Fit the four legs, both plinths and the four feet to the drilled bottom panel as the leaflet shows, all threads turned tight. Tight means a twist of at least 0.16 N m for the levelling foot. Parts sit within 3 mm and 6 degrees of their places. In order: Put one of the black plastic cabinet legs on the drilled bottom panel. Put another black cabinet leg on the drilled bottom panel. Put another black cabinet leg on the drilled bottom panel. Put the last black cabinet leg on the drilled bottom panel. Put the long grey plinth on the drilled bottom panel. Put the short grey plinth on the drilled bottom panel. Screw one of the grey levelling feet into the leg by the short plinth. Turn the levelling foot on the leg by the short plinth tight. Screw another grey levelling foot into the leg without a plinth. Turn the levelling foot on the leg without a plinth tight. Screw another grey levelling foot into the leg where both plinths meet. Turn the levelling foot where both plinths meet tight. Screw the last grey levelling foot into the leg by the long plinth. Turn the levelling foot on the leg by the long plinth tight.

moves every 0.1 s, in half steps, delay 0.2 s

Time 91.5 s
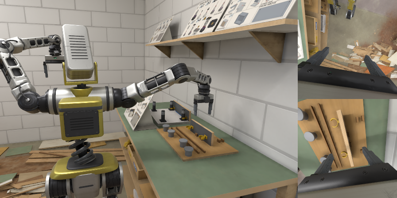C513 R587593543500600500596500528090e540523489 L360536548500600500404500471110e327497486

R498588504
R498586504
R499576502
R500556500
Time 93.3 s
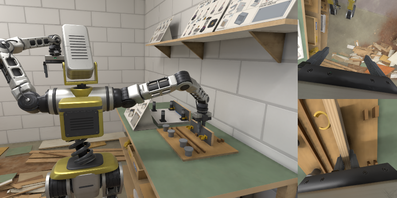C513 R586622543500600500596500528016e544533495 L361536548500600500404500471110e327497486

R500394500
R497386505502504501500e486468484
R490394515502512501500
R477424540500528500500
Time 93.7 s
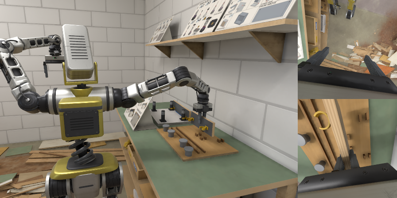C513 R586604543500600500596500528016e542526492 L361536548500600500404500471110e327497486

R465456565499544502500
R458482577499552502500
R457496579500554500500
R457500579501556498500
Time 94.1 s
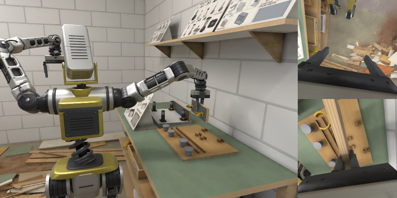C513 R582587552500600500600500508016e539520495 L360536548500600500404500471110e327497486

R457498579503556499500
R457498579502554501500
R456500578502554501500
R457500579500556500500
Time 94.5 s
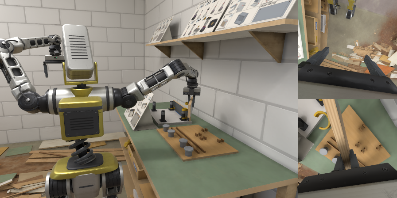C513 R572586569500600500594500466016e537519507 L361536548500600500404500471110e327497486

R457498579500556500500
R457498579502554501500
R458496577503554499500
R458496577501554498500
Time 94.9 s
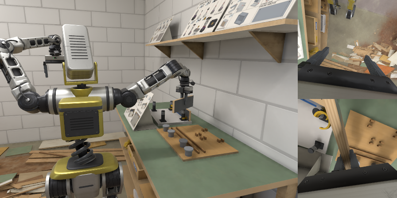C513 R562586587500600499572500430016e534520522 L361536548500600500404500471110e327497486

R458500577500554500500
R462518566500546500500
R472534551503534499500
R486536527503518499500
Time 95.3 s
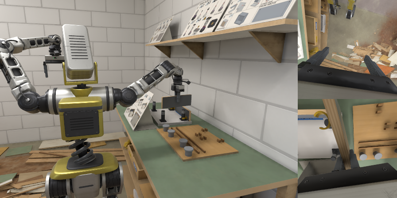C513 R553586604500600499537499407016e526522538 L360536548500600500404500471110e327497486

R496530507
R500516500
R500504500500500500500
hold
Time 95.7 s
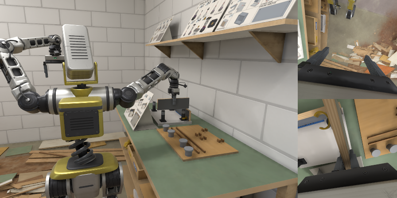C513 R549594611500600500521500402016e522526545 L361536548500600500404500471110e327497486

R500498500
hold
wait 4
R499514497
R499528497
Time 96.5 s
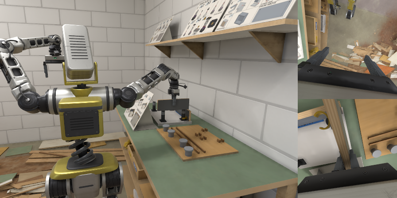C513 R549595611500600500521500402016e522526546 L361536548500600500404500471110e327497486

R503534499
R502532501
R502528501
R502524501
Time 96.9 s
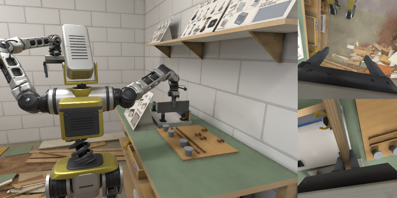C513 R549600611500600500521500402016e523528546 L361536548500600500404500471110e327497486

R503522499
R501520498
R498512499
hold
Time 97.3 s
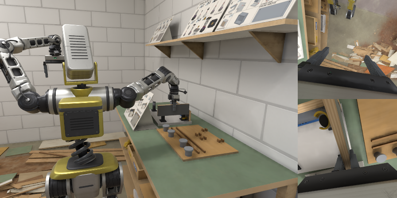C513 R550606611500600500521500402016e524530547 L361536548500600500404500471110e327497486

hold
hold
hold
R500516500
R500536500
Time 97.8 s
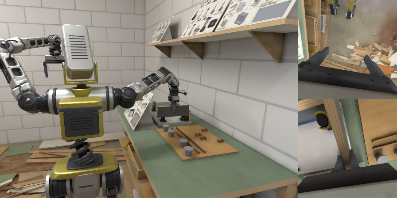C513 R550608611500600500521500402016e524531547 L361536548500600500404500471110e327497486

R500546500501500503500
R501542503
R500534500
R500524500
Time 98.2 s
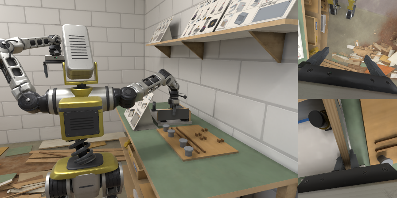C513 R550616611499600500521500402016e524534548 L361536548500600500404500471110e327497486

R500512500
hold
hold
R500504500500500500514
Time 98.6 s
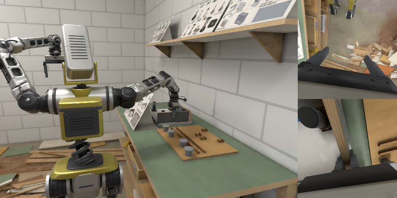C513 R550620611499600500521501402016e524537550 L360536548500600500404500471110e327497486

hold
hold
hold
R500484500
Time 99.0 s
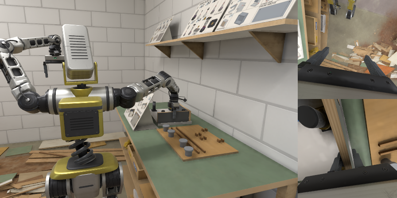C513 R550620611499600500521501402030e524538550 L361536548500600500404500471110e327497486

R500456500
R500424500
R500400500498500499500
R494394490498490499500
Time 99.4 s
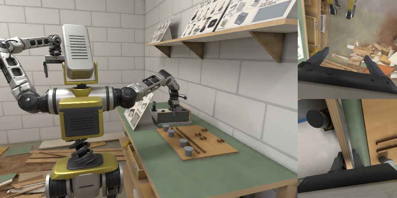C513 R550611611499600501521501402030e524533548 L361536548500600500404500471110e327497486

R485400472498472499500
R477426448498450499540e513434435
R469462428500430500540e520440416
R466490413500416500540
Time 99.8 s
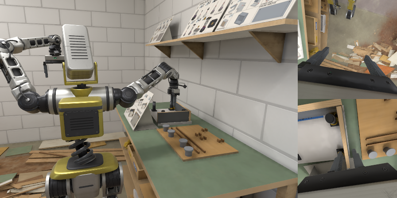C513 R547590605500600500541500409030e525520538 L360536548500600500404500471110e327497486

R471500407498410499514
R478500403497408501500
R485500402497408501500
R490500401500408500500
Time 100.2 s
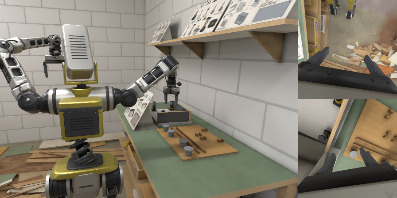C513 R541589588501600500584500446074e530514522 L360536548500600500404500471110e327497486

R494500398499408502500
R496500397497408501500
R498500398498410499500
R500518408498418499500
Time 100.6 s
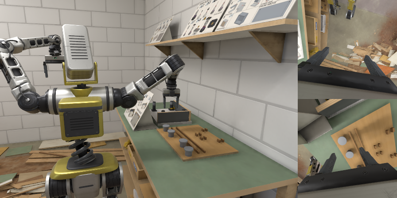C513 R539589565500600501599500514074e534512499 L360536548500600500404500471110e327497486

R501552428497436501500
R500580455497458501500
R501592480
R500582496498496499500
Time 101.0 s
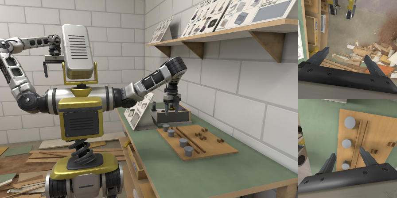C513 R539599547500600500575500566074e534516480 L360536548500600500404500471110e327497486

R500558500
R500532500
R500512500
R500502500
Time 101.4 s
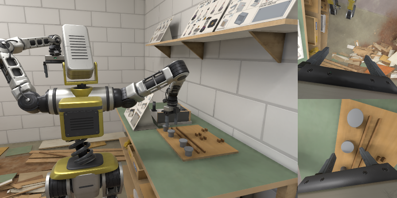C513 R539613546500600499574500567074e537519485 L361536548500600500404500471110e327497486

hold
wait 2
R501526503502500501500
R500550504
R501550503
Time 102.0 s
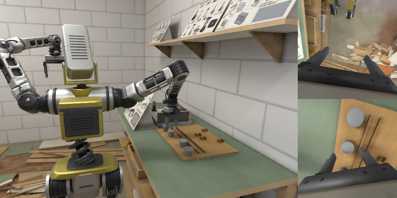C513 R539614546500600500574500567074e537519486 L360536548500600500404500471110e327497486

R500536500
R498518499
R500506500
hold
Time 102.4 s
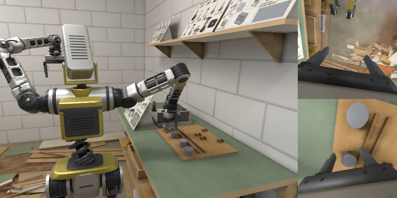C513 R539623547500600500574500567074e540523490 L361536548500600500404500471110e327497486

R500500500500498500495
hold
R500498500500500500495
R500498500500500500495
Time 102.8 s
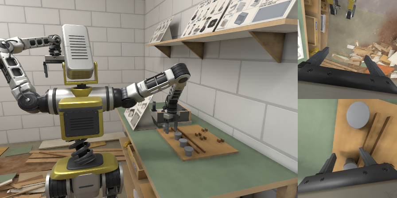C513 R539624547500600500574500568069e540523491 L360536548500600500404500471110e327497486

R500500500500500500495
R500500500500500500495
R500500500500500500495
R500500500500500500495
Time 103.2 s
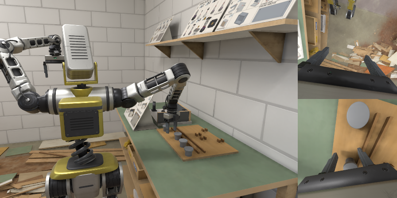C513 R539623547500600500574500567059e540523491 L360536548500600500404500471110e327497486

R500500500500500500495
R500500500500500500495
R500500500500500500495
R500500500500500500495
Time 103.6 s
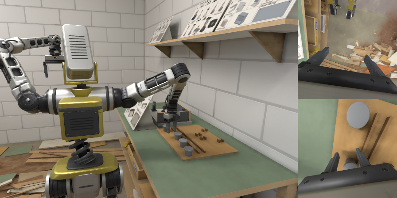C513 R539623547500600500574500568049e540523491 L360536548500600500404500471110e327497486

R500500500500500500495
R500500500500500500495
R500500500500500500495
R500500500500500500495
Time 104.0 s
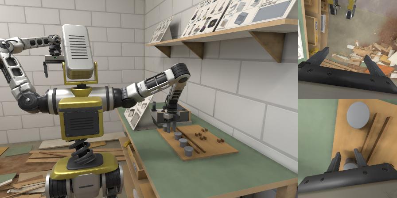C513 R539623547500600500574500568039e540523491 L360536548500600500404500471110e327497486

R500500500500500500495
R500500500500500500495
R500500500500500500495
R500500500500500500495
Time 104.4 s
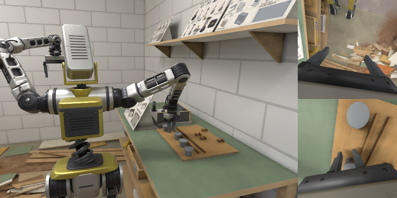C513 R539623547500600500574500568029e540523491 L360536548500600500404500471110e327497486

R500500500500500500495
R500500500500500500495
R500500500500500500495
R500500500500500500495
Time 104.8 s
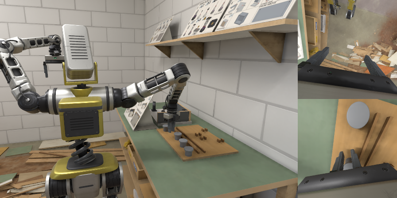C513 R539623547500600500574500568019e540523491 L360536548500600500404500471110e327497486

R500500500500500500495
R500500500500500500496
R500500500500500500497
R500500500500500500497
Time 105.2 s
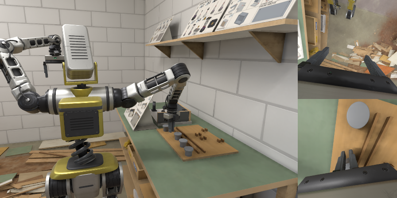C513 R539623547500600500574500568009e540523491 L360536548500600500404500471110e327497486

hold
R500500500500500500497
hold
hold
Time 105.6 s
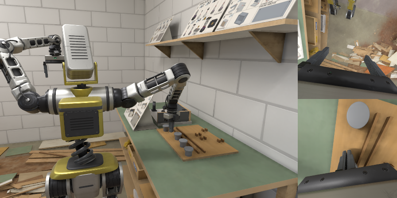C513 R539623547500600500574500568000e540523491 L360536548500600500404500471110e327497486

R501476498500500500540
R506452492500500500540
R520454474500500500540
R535470457500500500540
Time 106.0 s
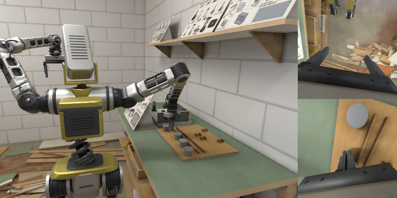C513 R539618546500600500574500568034e539521488 L361536548500600500404500471110e327497486

R538484456
R532490464
R517496480
hold
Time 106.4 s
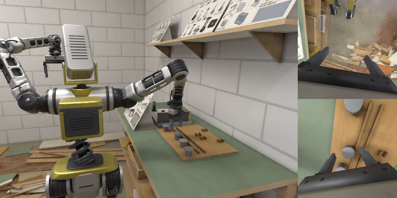C513 R547614538500600500574500568074e535518479 L361536548500600500404500471110e327497486

R500500500
hold
hold
R503524499
R505548496
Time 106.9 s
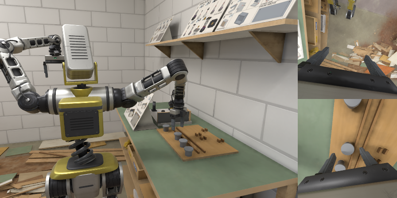C513 R547613537500600500574500568074e535518478 L360536548500600500404500471110e327497486

R505550496
R501536498
R500518500
hold
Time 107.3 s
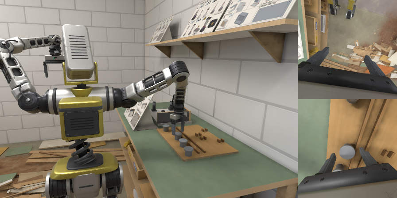C513 R548622536500600500574500568074e537520481 L361536548500600500404500471110e327497486

hold
R500500500500500500495
hold
R500500500500500500495
hold
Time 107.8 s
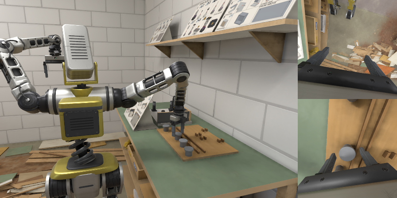C513 R548624536500600500574500568069e538521483 L360536548500600500404500471110e327497486

R500500500500500500495
hold
R500500500500500500495
hold
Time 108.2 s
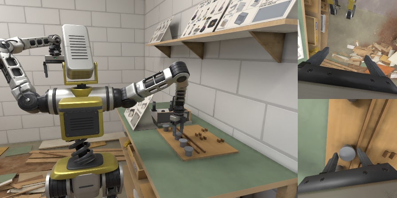C513 R548624536500600500574500567059e538521483 L360536548500600500404500471110e327497486

R500500500500500500495
hold
R500500500500500500495
hold
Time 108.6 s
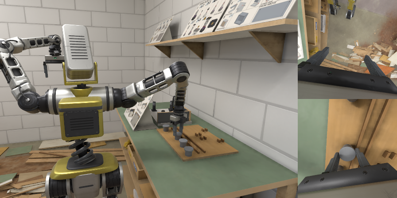C513 R548624536500600500574500567050e538521483 L360536548500600500404500471110e327497486

R500500500500500500495
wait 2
R500470500
R500436500
R498410499e473476457
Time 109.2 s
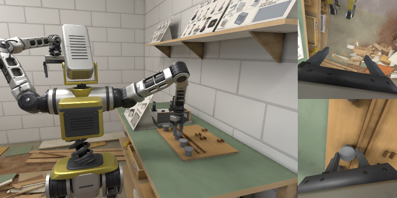C513 R548623536500600500574500567049e538521483 L361536548500600500404500471110e327497486

R499396502
R499390506500504500500
R500394518499510502500e489500477
R500422552499526502500e523526512
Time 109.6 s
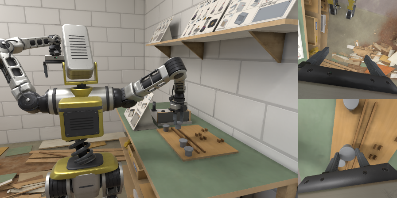C513 R548599537501600500575499567049e530514473 L361536548500600500404500471110e327497486

R501456586500544500500e536518561
R496482608500550500500e532504595
R491496614500546500500e522502606
R485500613500536500500e514504608
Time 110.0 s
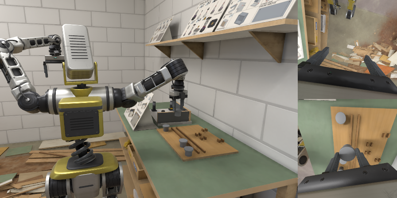C513 R548587553500600500590500543049e536517484 L361536548500600500404500471110e327497486

R477500612503526499500e510512604
R470502611503516499500
R469502610503508499500
R470502599502504501500
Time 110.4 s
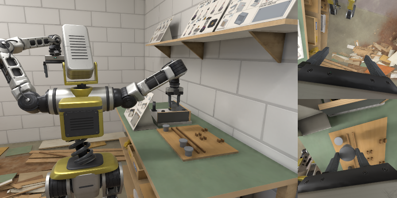C513 R543587578500600499597500524049e538520507 L360536548500600500404500471110e327497486

R471502588
R472500585e470504581
R472500585501500498500
R471500584
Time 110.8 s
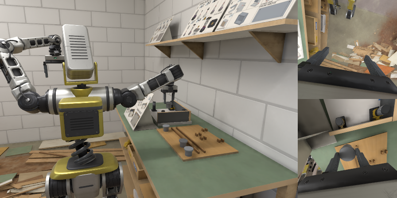C513 R536587598499600499598501521049e535525526 L361536548500600500404500471110e327497486

R472514578
R477532567
R485540542
R494538517
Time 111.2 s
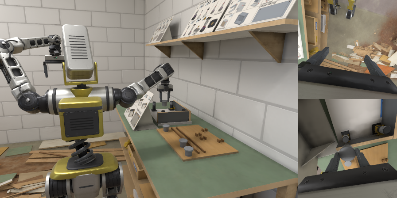C513 R531589612500600499598500521049e526524540 L360536548500600500404500471110e327497486

R500524504
hold
hold
hold
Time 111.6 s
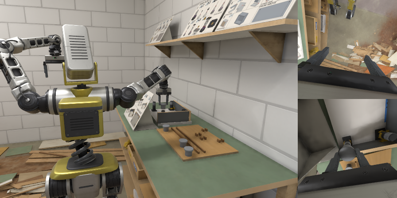C513 R530596616500600500598500522049e523528546 L361536548500600500404500471110e327497486

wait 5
R501512498
R502526496502500501500
R501530498
R500526500
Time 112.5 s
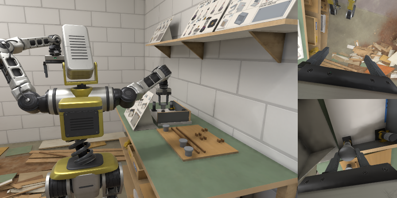C513 R530597616500600500598500522049e523528546 L360536548500600500404500471110e327497486

R498526499
R500528500
R500518500
hold
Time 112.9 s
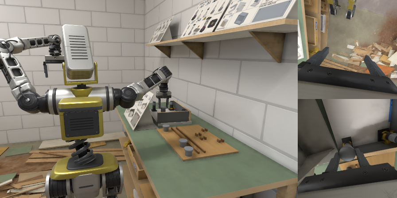C513 R530603616500600500598500522049e524530546 L360536548500600500404500471110e327497486

hold
R500506500498548499500
R501506503498598499500
R502506501500614500500
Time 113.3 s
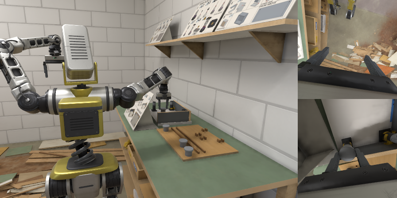C513 R530605616500600501598500522049e524530547 L360536548500600500404500471110e327497486

R502506501500614500500
R500506500500616500500
R500506500498616499500
R500506500498616499500
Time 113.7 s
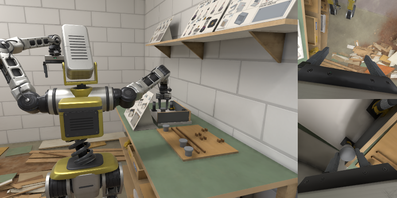C513 R530605616500600500584500446049e521528548 L360536548500600500404500471110e327497486

R500506500500616500500
R500506500500616500500
R500506500500616500500
R500504500500614500500
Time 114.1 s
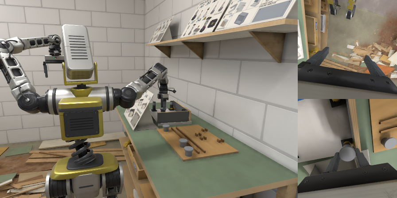C513 R530605616500600500501500400049e515524551 L360536548500600500404500471110e327497486

R500504500500614500500e487496509
R499504502500616500500
R499504502500616500500
R499504502500616500500
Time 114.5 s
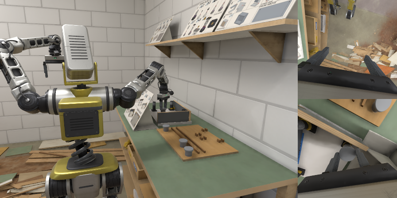C513 R530605616500600500432500426049e512523552 L360536548500600500404500471110e327497486

R499504502500608500500
R499504502500568500500
R500504500500524500500
hold
